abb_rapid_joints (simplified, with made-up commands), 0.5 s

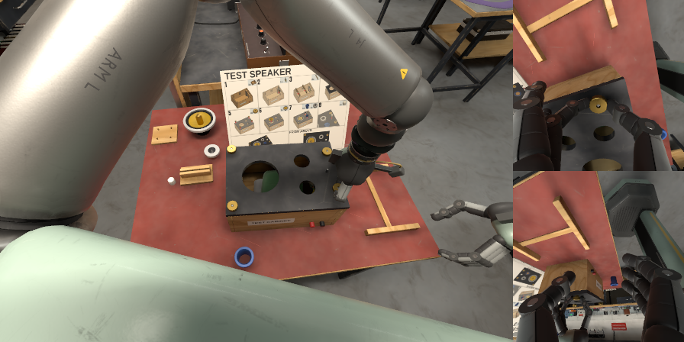R joints 112 91 -119 113 -73 30 -73, 362 -371 963, -6 57 -82, -99 -11 -1, 70, tips 0 -45 145, 23 44 147, 0 43 147, -23 43 147. L joints 121 -17 -124 93 -45 27 -165, 432 -130 961, 0 1 -100, -99 12 0, 20, tips 0 20 144, 23 -82 144, 0 -18 146, -23 -81 144. Torso joints 760. Base. Camera 121 12 1473, 52 12 -85, 23 -97 0
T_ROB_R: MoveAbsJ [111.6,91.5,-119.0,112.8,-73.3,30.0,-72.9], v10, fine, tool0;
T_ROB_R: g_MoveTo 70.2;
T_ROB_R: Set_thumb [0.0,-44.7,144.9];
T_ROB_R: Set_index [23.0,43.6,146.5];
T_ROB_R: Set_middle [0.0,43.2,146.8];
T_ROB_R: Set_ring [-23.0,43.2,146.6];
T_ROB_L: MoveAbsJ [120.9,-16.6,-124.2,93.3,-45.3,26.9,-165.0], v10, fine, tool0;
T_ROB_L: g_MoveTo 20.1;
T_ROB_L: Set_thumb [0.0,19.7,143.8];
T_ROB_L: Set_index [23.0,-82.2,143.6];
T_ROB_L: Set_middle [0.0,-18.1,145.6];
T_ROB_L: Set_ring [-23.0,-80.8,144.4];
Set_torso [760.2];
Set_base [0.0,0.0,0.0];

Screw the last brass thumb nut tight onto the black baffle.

T_ROB_R: g_MoveTo 70.9;
T_ROB_R: Set_thumb [0.0,-44.6,145.4];
T_ROB_R: Set_index [23.0,43.2,146.5];
T_ROB_R: Set_middle [0.0,43.3,146.8];
T_ROB_R: Set_ring [-23.0,43.7,146.6];
T_ROB_L: MoveAbsJ [121.1,-16.2,-124.0,93.8,-45.3,26.8,-164.7], v10, fine, tool0;
T_ROB_L: g_MoveTo 21.3;
T_ROB_L: Set_thumb [0.0,20.8,143.8];
T_ROB_L: Set_index [23.0,-81.2,143.6];
T_ROB_L: Set_middle [0.0,-18.8,145.2];
T_ROB_L: Set_ring [-23.0,-80.6,144.5];
Set_base [0.0,-0.1,0.0];
